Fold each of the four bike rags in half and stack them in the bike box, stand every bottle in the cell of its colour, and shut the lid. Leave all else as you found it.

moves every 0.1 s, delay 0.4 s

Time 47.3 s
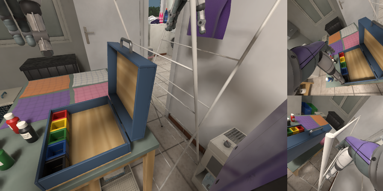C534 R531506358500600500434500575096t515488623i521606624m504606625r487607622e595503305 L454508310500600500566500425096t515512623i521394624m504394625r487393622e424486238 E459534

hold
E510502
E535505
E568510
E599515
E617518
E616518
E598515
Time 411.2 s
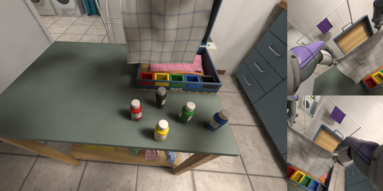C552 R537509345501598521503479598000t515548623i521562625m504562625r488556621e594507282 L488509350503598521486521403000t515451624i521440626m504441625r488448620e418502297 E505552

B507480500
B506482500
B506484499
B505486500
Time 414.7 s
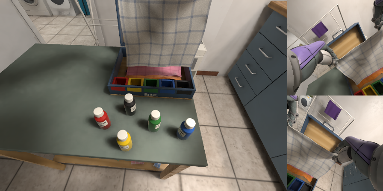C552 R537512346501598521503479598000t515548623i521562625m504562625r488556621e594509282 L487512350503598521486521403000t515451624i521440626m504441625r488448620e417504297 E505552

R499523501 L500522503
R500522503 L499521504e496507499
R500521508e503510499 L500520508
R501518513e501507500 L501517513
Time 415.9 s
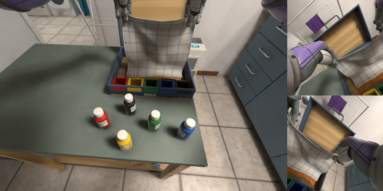C552 R535538355501598521502479598000t515548623i521562625m504562625r488556621e595522284 L486537361503598521487521403000t515451624i521440626m504441625r488448620e414516299 E505552

R501507511 L500507510
R501505507 L500505507
R500503504 L500502504
hold
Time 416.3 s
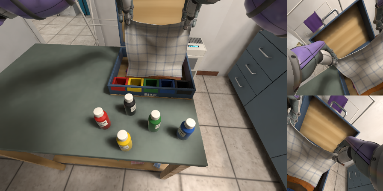C552 R536544363500598521503479598000t515548623i521562625m504562625r488556621e593525285 L487542369503598520487521403000t515451624i521440626m504441625r488448620e417520301 E505552

L500500500
R500499499
hold
hold
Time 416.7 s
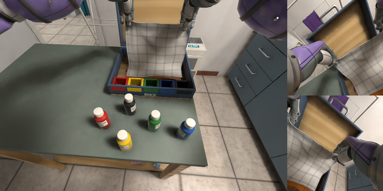C552 R536546367500598521503479598000t515548623i521562625m504562625r488556621e591527286 L487545372503598521487521403000t515451624i521440626m504441625r488448620e418521301 E505552

hold
hold
hold
hold
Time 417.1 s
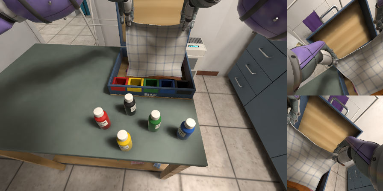C552 R536546367500598521503479598000t515548623i521562625m504562625r488556621e591527286 L487545372503598521487521403000t515451624i521440626m504441625r488448620e418521301 E505552

hold
hold
hold
hold
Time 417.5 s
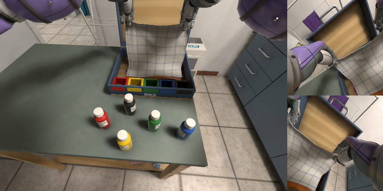C552 R536546367500598521503479598000t515548623i521562625m504562625r488556621e591527286 L487545372503598521487521403000t515451624i521440626m504441625r488448620e418521301 E505552

hold
R500502503 L501502503
R501505506 L501505506
R501508510 L501509508
R501510512501500500500e497501502 L501511510501500500500
R501511513 L501512512
R502511514 L501512513
R502513515501500500500 L501513514501500500500
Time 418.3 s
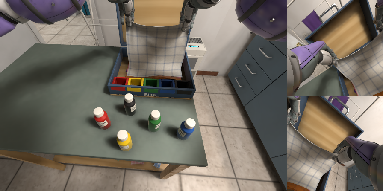C552 R537547369500598521503479598000t515548623i521562625m504562625r488556621e591527287 L487546374503598521487521403000t515451624i521440626m504441625r488448620e419522302 E505552

R501513514502500500500 L501514514502500500500e505504502
R501512514503500500500 L502514512503500500500
R502512514504500499500 L502514511505500499500
R501513512504500500500 L501515508506500499500
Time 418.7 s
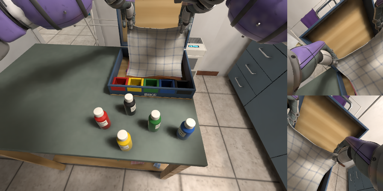C552 R537552375500598522502478598000t515548623i521562625m504562625r488556621e589528288 L487551379503598522487522403000t515451624i521440626m504441625r488448620e421524303 E505552

R501513509505500500500 L500515504505500499500
R501515505504500500500 L500515500
R501517500503500500500 L500516497
R500515495501500500500 L500513492
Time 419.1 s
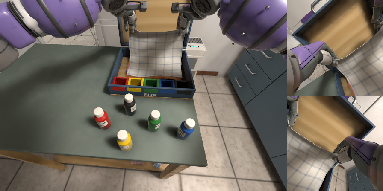C552 R538558381501597526502474597000t515548623i521562625m504562625r488556621e587532289 L488557385504596527487527405000t515451624i521440626m504441625r488448620e423527303 E505552

R500512491499500500500 L500510487499500500500
R499509486498500500500 L499507484498500500500
R499508483497501500500 L498507483497499501500
R499507483497500500500e508499495 L499506483497500501500e493498497
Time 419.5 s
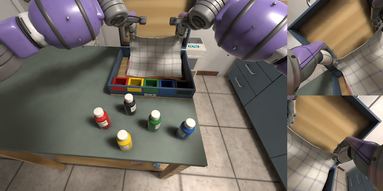C552 R538564382501595531502469595000t515548623i521562625m504562625r488556621e587536288 L488564384504595530487530406000t515451624i521440626m504441625r488448620e422532303 E505552

R499506482497500500500 L499506483497500500500
R499506482497500500500 L499505482497500500500
R499506483497500500500 L499506482497500500500
R500507482497500500500 L499507483497500501500
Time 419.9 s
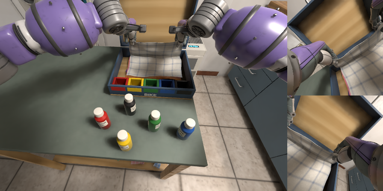C552 R538568376501596528503472596000t515548623i521562625m504562625r488556621e590539286 L488567378503596527487527405000t515451624i521440626m504441625r488448620e419534301 E505552

R499507482496500500500 L498507484497500501500
R499507485 L499507485497500500500
R499507488497500500500 L499507487497500500500
R499507490 L499506491
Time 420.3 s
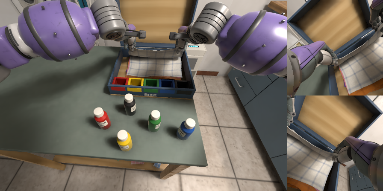C552 R537571368501597524503476597000t515548623i521562625m504562625r488556621e593539284 L487570370503597524487524404000t515451624i521440626m504441625r488448620e416534299 E505552

R499505493 L499504494
R499502496499500500500 L500502497499500500500
R500500499 L500501499
hold
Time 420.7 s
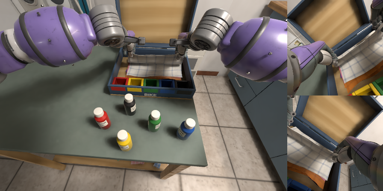C552 R537574362501598520503480598000t515548623i521562625m504562625r488556621e595540282 L487573364503598520487520403000t515451624i521440626m504441625r488448620e413535298 E505552

hold
hold
hold
hold
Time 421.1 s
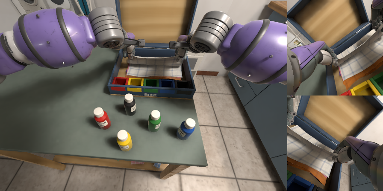C552 R537575360501598519503481598000t515548623i521562625m504562625r488556621e596541281 L487574362503598519487519403000t515451624i521440626m504441625r488448620e413536298 E505552

hold
R500502499 L500502499
R500504498 L500504497
R500507497 L500507495499500501500e499499500
R500508496499500500500 L500509494
R500509495e502501498 L500510494
R500509494e503500497 L499512494499500500500
R500510494499500500500 L499512494
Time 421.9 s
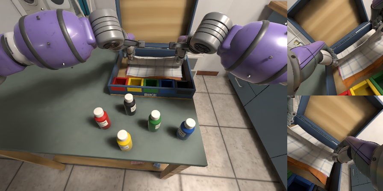C552 R537576360501598519503481598000t515548623i521562625m504562625r488556621e596541281 L487575362503598519487519403000t515451624i521440626m504441625r488448620e413536298 E505552

R500511495 L500512494
R500509496 L500510495
R500508497 L500510496
R500506497 L500508498
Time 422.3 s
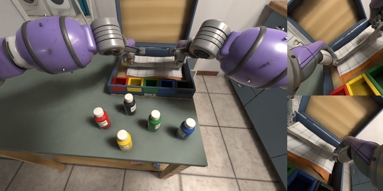C552 R537579358501598518503482598000t515548623i521562625m504562625r488556621e597542280 L487579359502598518487518402000t515451624i521440626m504441625r488448620e412537297 E505552

R500505498 L500505499
L500502499
hold
hold
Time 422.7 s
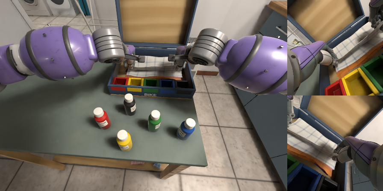C552 R537583356501599517503483598000t515548623i521562625m504562625r488556621e597544279 L487583357502598517487518402000t515451624i521440626m504441625r488448620e411539296 E505552

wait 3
R499500499t501507497i500492498m500498499r500502500 L500500499t502489496i499509497m500503499r500497501
Rt500494500i500498499m500501500r499507501 Lt501505500i499501498m500497500r499491501
R500500498t500481501i500504500m500505500r499510501 L500500499t500520501i500494499m500493500r500491501
Rt499479501i500506500m500505500r500510501 L500500499t501519500i500493499m500492500r500488501
R500499499t499483502i500507501r500506500 L500500498t500520500i500492501m500494501r500491500
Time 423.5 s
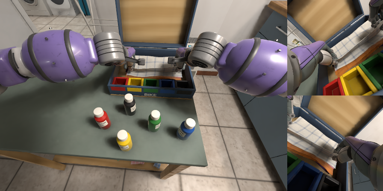C552 R537585356501599517503483598000t515548623i521562625m504562625r488556621e597545278 L487585357502598517487517402000t515451624i521440626m504441625r488448620e411540296 E505552

R500499499t500492501 Lt500510500i500496501
R500499499i500501500 L500499499i500499500
R500499499 L500499499
R500499499 L500498499
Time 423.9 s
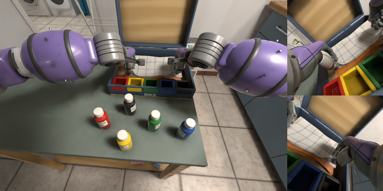C552 R536585355501599517503483598017t515533624i521565625m504566625r487566622e598545278 L487585356502598517487517402014t515465625i521436625m504435625r488438621e411540296 E505552

R500496498 L500496499
R500493498 L500493499
R500492499 L500492499
R499492499 L500492499
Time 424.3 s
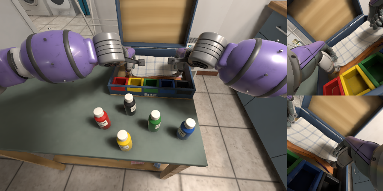C552 R536584355501599517503483598027t515526625i521568625m504567625r487568621e598545278 L486585356502598517487517402027t515474625i521432625m504432626r488432621e411540296 E505552

R499492498 L500492499
R500491498 L500491498
R500486498 L500485498
R500480498 L500479498e500487502
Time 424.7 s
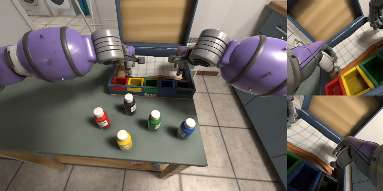C552 R536582354501599517503483598027t515526625i521568625m504567625r487568621e598544278 L486582355502598517487517402027t515475625i521432625m504432626r488432621e411539296 E505552

R500476498 L500476499e499485502
R500476498 L500477499
R500476498e501486502 L500476499
R499478498 L500478498
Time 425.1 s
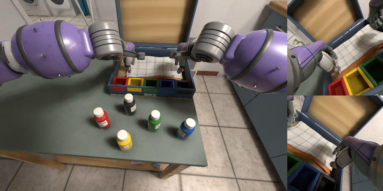C552 R536577353501599517503483598027t515526625i521568625m504567625r487568621e598542278 L486577354502598517487517402027t515475625i521432625m504432626r488432621e410537296 E505552

R500487498 L500486499
L500495500
R500500501
hold
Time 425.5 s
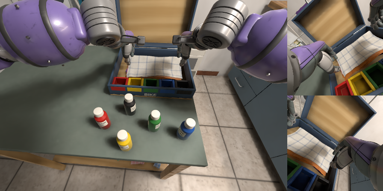C552 R536567352501598517503483598027t515526625i521568625m504567625r487568621e599537279 L486567354502598517487517402027t515475625i521432625m504432626r488431621e410532297 E505552

B499500500
B491500500
R500500499 B478501500
B462501501
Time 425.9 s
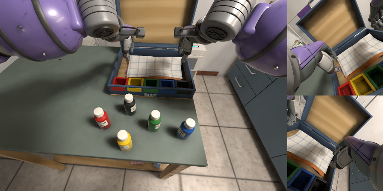C552 R536564352501599517503483598027t515526625i521568625m504567625r487568621e599535280 L486564354502598517487517402027t515475625i521432625m504432626r488431621e410530297 E505552

B451501501
B443501501
B444501501
B449501501
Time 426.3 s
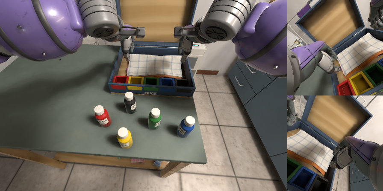C552 R536564352500599517503483599027t515526625i521568625m504568625r487568621e598535279 L486564353502599517487517402027t515475625i521432625m504432626r488431621e410530296 E505552

B460501501
B473500501
B489500501
hold
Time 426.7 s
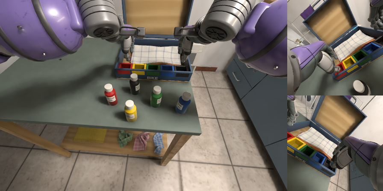C552 R536564352501598517503483598027t515526625i521568625m504567625r487568621e599535280 L486564354502598517487518402027t515475625i521432625m504432626r488431621e410530297 E505552

hold
hold
hold
hold
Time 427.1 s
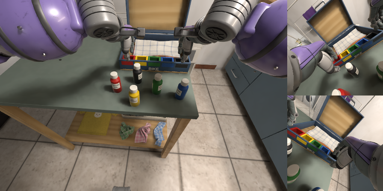C552 R536563352501598518503482598027t515526625i521568625m504567625r487568621e599536281 L486563354502598518487518403027t515475625i521432625m504432626r488431621e410530298 E505552

hold
R497500498499499500500t500498500i500502500m500503500r500503500 L498500498499501500500t500502500i500498500m500498500r500498500
R493500495499497500500t500492500i500508500m500508500r500508500 L496500495499503500500t500508500i500492500m500492500r500492500
R489501492498496500500t500488500i500512500m500512500r500511500 L494501492498504501500t500512500i500488500m500488500r500488500
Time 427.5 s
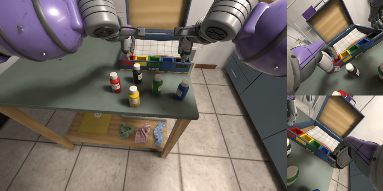C552 R536564352501599517503483598027t515526625i521568625m504567625r487568621e599535280 L486564354502598517487517402027t515475625i521432625m504432626r488431621e410530297 E505552

R487502490497495499500r500509500 L492502490497505501500
R486502488496494499500 L491501489497507501500
R484501487496493500500 L490501488496507501500
R483501487497493500500r500501500 L491501488496507501500
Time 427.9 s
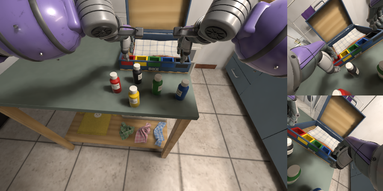C552 R535564351500599516501484599032t515523625i521570625m504571625r487571622e598535280 L486564353502599516485517403032t515477625i521430625m504430626r488429621e409530296 E505552

R483501487497493500500 L491502488496507501500
R483502487496493499500 L490502488496507501500
R483501487496493499500 L490502487496507501500
R483501487496494500500 L491501487496507501500
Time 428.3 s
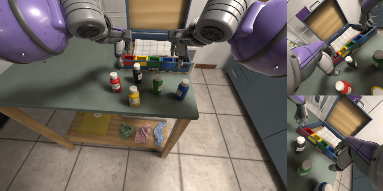C552 R529565346500599511492489599051t515514625i521580625m504580625r487580622e597535281 L482564348502599512476512404051t515486625i521420625m504420626r488419621e404530293 E505552

R484501488496494500500 L491501488496507501500
R485501489497494500500e494496505 L491501489497506501500
R487501490497494500500 L492501490497505500500
R490501492498496500500 L494501493498504500500
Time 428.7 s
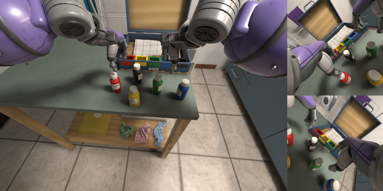C552 R521565340500600506482494598052t515513625i521580625m504580625r487581621e594535284 L478565342501600506466506406051t515487625i521420625m504420626r488419621e399529288 E505552

R493501495498497500500 L497501495499503501500
hold
hold
R500500500
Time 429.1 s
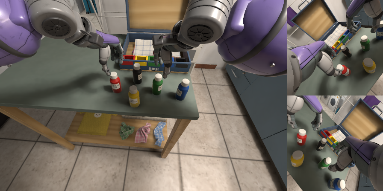C552 R515565335500600501473499596052t515513625i521580625m504580625r487581621e592534286 L474565337501600501457501410051t515487625i521420625m504420626r488419621e395529284 E505552

hold
Rt500503500i500497500m500498500r500497500 L499500500t500495500i500503500m500503500r500503500
R500501500t500505500i500495500m500495500r500495500 L499502500t500496500i500501500m500501500r500505500
R500503500t500501500i499500500m500500501 L500503500t500490499i500504500m500503499
R500506500t500506499i500498500m500499500 L500505500t500498500i500503500m500503500
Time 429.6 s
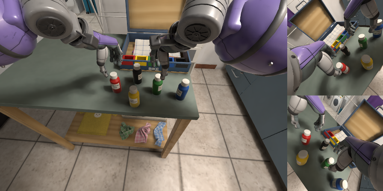C552 R513566333500600500470500596052t515513625i521580625m504580625r487581621e591534286 L473566336500600500455500411051t515487625i521420625m504420626r488419621e394529283 E505552

R500507500t500502500m500498500 L500507500t500495500i500504500m500503500e499499499
R500508500t500505500i500496500 L500508500t500502500i500501500
R501508500t500510498i500493499m500496499 L500508501t500502500
R501508500t500499500i500499500m500499500 L500509500
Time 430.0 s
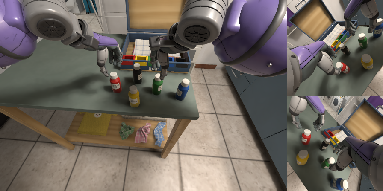C552 R513567333500600500470500596046t515516625i521577625m504578625r487576622e591535286 L473566336500600500455500411042t515480624i521423625m504422625r488424621e394529283 E505552

R500508500 L500508500
R500508500 L500507500
R500507500 L500507500
R500505500i500501500 L500505501
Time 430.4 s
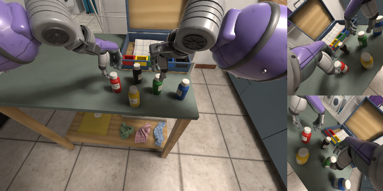C552 R513570333500600500471500596034t515524624i521572625m504574625r487576622e591537286 L473570336500600500455500411041t515481624i521425625m504425625r488424621e393529283 E505552

R500503500 L500503500
L500502500
hold
L500500500
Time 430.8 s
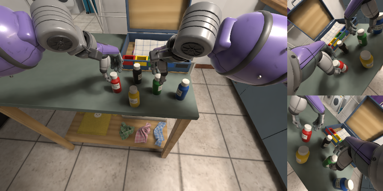C552 R513573333500600500470500596041t515519624i521574625m504575625r487576622e591538285 L473573336500600500455500411041t515481624i521425625m504425625r488424621e393531283 E505552

hold
Rt500503500i500497500m500498500r500497500 Lt500497500i500502500m500503500r500502500
Rt500505500i500495500m500495500r500495500 Lt500495500i500505500m500505500r500504500
Rr500495500 Lm500505500r500504500
Rt500504500i500495500m500495500r500495500 Lt500496500i500505500m500505500r500504500
Rt500504500i500495500m500495500r500495500 Lt500496500i500505500m500505500r500504500
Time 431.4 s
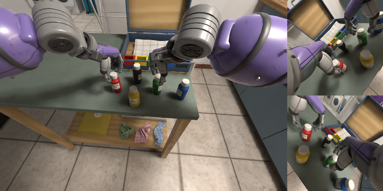C552 R513574333500600500470500596041t515519624i521575625m504575625r487576622e591539285 L473574336500600500455500411041t515481624i521425625m504425625r488424621e393531283 E505552

Rt500504500i500495500m500495500r500495500 Lt500496500i500505500m500505500r500504500
Rt500504500i500495500m500495500r500495500 Lt500496500i500505500m500505500r500504500
Rt500504500i500495500m500495500r500495500 Lt500496500i500505500m500505500r500504500
Rt500505500i500495500m500495500r500495500 Lt500496500i500505500m500505500r500504500
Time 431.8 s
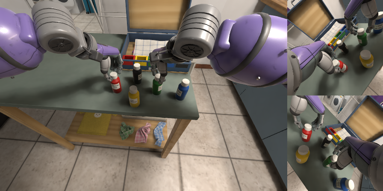C552 R513574333500600500470500596030t515524624i521569625m504569625r487569622e591539285 L473574336500600500455500411030t515476624i521430625m504431625r488429621e393531283 E505552

Rt500501500i500499500m501500500r500495500 Lt500501500i500505500m500501500r500504500
Rt500507498i500497499m500500499r500496500 Lt500496499i500501499m500501499r500507500
Rt500512497i499495498m500498499 Lt501490497i500503498m500502498r500506500
Rt501515495i499492497m500496498 Lt501485496i500504498m500504498
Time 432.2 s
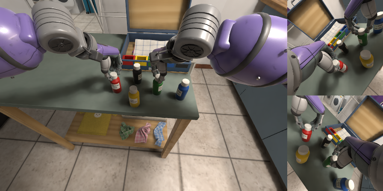C552 R513574333500600500470500596021t515527625i521564626m504563625r487563622e591539285 L473574336500600500455500411021t515472625i521436625m504436626r488434621e393531283 E505552

Rt501509498i499494498 Lt501489497m500503499
Rt501509498i500493499m500495499r500499500 Lt500491498m501504499
Ri500493498
Rm500496499
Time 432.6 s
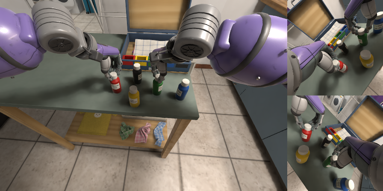C552 R513574333500600500470500596019t515529624i521563625m504564625r487559622e591539285 L473574336500600500455500411019t515471624i521437625m504437625r488441621e393531283 E505552

hold
hold
R500496500 L500496501
R500491501 L500491502
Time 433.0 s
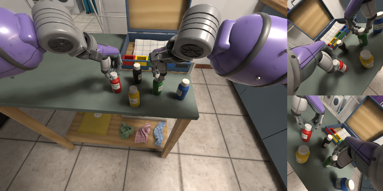C552 R513574333500600500470500596019t516529624i521563625m504563626r487558622e591539285 L473574336500600500455500411019t515471624i522437625m504437625r488442621e393531283 E505552

R500485503 L501485503
R500482504 L501481504
R500481506t500511497 L502480506
R500481509t500513496i499493498 L502481509t501489497i499506498m500505498
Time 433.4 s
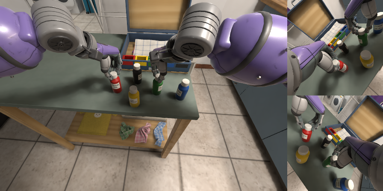C552 R513573333500600500470500596019t515529624i521563625m504563625r487558622e591539285 L473573336500600500455500411019t515471624i522437625m504437626r488442621e393531283 E505552

R500483512t501514496m501496498 L503483512t501488497i499507498
R499486515t501514496i500492498m501495498 L503486515t501487496m500506498
R499488518e493490505 L504488518
R500489520 L505489520
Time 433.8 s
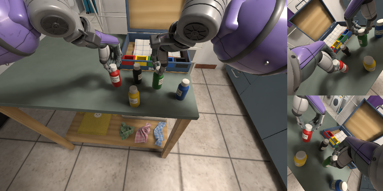C552 R513565336500600500470500596019t515529624i521563625m504563625r487558622e590535286 L474565338500600500455500411019t515471624i522437625m504437626r488442621e395529284 E505552

R500490521 L505490520
R499490521501500500500 L505491520
R499491521 L504491520e511492509
R500492521 L504492521e513493510
